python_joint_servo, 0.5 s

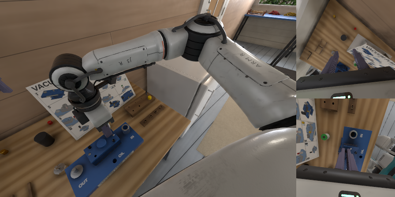R joints 101 9 -97 99 -80 83 157, 381 26 932, 0 -1 -100, -93 -36 0, 8. L joints 116 38 -99 70 -73 103 -83, 539 282 1088, 0 0 -100, 91 -41 0, 54. Torso joints 341. Base. Camera 143 -34 1312, 63 -29 -72, -42 -91 0
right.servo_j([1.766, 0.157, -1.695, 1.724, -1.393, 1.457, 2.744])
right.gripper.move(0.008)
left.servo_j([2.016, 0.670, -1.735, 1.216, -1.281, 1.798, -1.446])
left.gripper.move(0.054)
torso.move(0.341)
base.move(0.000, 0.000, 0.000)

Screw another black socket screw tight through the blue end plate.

right.servo_j([1.761, 0.159, -1.689, 1.725, -1.399, 1.461, 2.646])
right.gripper.move(0.023)
